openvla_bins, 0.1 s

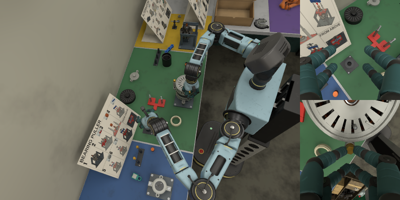R 248 -37 1153, 14 53 83, 96 -26 0, 7, tips 17 -11 130, 19 12 130, -19 5 130, -19 -5 130. L -28 94 1051, -30 -11 95, 81 -56 19, 47, tips 19 32 131, 19 -32 131, -19 -32 131, -19 32 131. Base. Camera 1198, -12 -46 -88

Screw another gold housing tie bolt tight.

128 128 128 128 128 128 1 128 128 128 128 128 128 128 128 128 128 128 128 128 128 128 128 128 128 108 128 128 128 128 128 128 128 128 128 128 128 128 128 128 128
